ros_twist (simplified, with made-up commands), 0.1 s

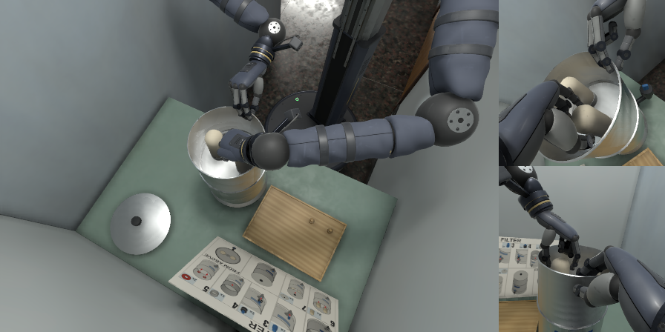R 455 69 302, 46 55 -70, 87 -12 48, 0, tips 14 40 124, 23 55 125, 5 53 126, -10 43 56, -22 42 51. L 543 134 288, -1 0 -100, -18 98 0, 32, tips 12 -15 124, 15 -78 125, 7 -45 62, -10 -42 56, -22 -42 51. Base. Camera 690 396 995, -18 -30 -94, -75 66 -6

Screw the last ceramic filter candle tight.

right_twist: {linear: {x: 0.000, y: 0.000, z: 0.000}, angular: {x: 0.00, y: 0.00, z: 0.00}}
right_gripper: {position: 0.000}
right_thumb: {thumb_x: 0.000, thumb_y: 0.000, thumb_z: 0.000}
right_index: {index_x: 0.000, index_y: 0.000, index_z: 0.000}
right_middle: {middle_x: 0.000, middle_y: 0.000, middle_z: 0.000}
right_ring: {ring_x: 0.000, ring_y: 0.000, ring_z: 0.000}
right_little: {little_x: 0.000, little_y: 0.000, little_z: 0.000}
left_twist: {linear: {x: 0.000, y: 0.000, z: 0.000}, angular: {x: -0.01, y: 0.01, z: 0.46}}
left_gripper: {position: 0.036}
left_thumb: {thumb_x: 0.000, thumb_y: 0.000, thumb_z: 0.000}
left_index: {index_x: 0.000, index_y: -0.015, index_z: 0.000}
left_middle: {middle_x: 0.000, middle_y: 0.005, middle_z: 0.026}
left_ring: {ring_x: -0.004, ring_y: -0.003, ring_z: 0.012}
left_little: {little_x: 0.003, little_y: 0.005, little_z: 0.021}
cmd_vel: {linear: {x: 0.000, y: 0.000}, angular: {z: 0.00}}
